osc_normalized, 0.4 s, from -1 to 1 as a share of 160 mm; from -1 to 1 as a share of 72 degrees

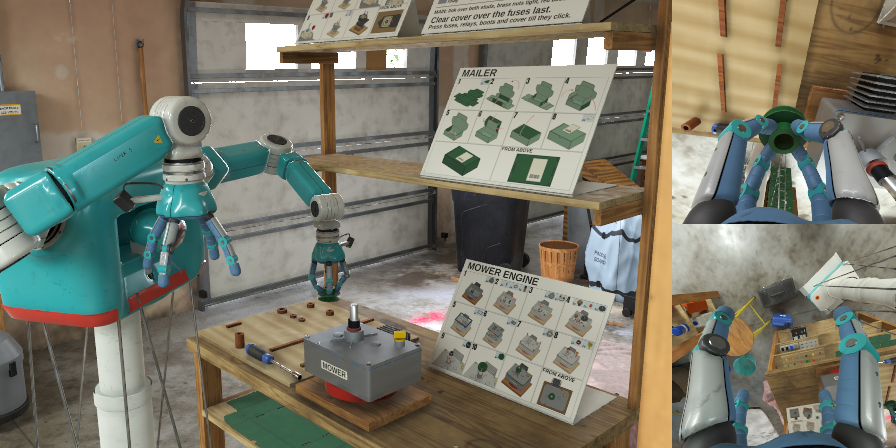R 388 -326 481, 0 1 -100, 0 100 1, 126, tips 0 -73 123, 72 0 123, 0 72 123, -72 0 123. L 343 419 214, 0 0 -100, 93 38 0, 25, tips 0 19 122, 19 0 122, 0 -19 122, -19 0 123. Base. Camera 906 -1187 751, -31 93 -21, 95 32 -2

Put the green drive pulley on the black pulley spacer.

[0.002, 0.000, -0.001, 0.000, 0.000, 0.000, -1.00, 0.000, 0.000, 0.000, 0.000, 0.000, 0.000, 0.000, 0.000, 0.000, 0.000, 0.000, 0.000, 0.386, -0.495, 0.316, 0.000, 0.001, -0.070, 0.84, 0.000, 0.000, 0.000, 0.000, 0.000, 0.000, 0.000, 0.000, 0.000, 0.000, 0.000, 0.000, 0.000, 0.000, 0.000]
